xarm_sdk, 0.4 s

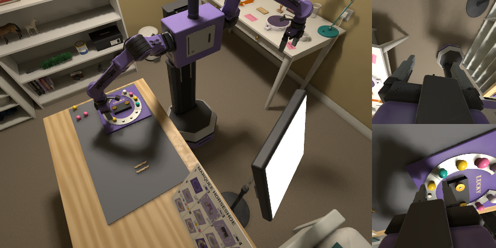R 147 -649 90, 0 0 -100, -97 23 0, 41. L 439 392 306, 0 0 -100, 0 -100 0, 94. Base. Camera 1023 -631 1060, -49 28 -83, 53 85 -3
right.set_servo_cartesian([146.9, -648.9, 90.3, -179.9, 0.2, -103.1])
right.set_gripper_position(373)
left.set_servo_cartesian([438.8, 391.5, 306.0, 180.0, 0.0, 0.0])
left.set_gripper_position(850)
base.move(0.0, 0.0, 0.0)

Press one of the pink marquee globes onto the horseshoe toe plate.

right.set_servo_cartesian([62.6, -722.1, 99.9, -180.0, 0.1, -102.9])
left.set_servo_cartesian([438.3, 390.5, 306.4, 180.0, 0.0, 0.0])
base.move(-0.1, 0.0, 0.0)
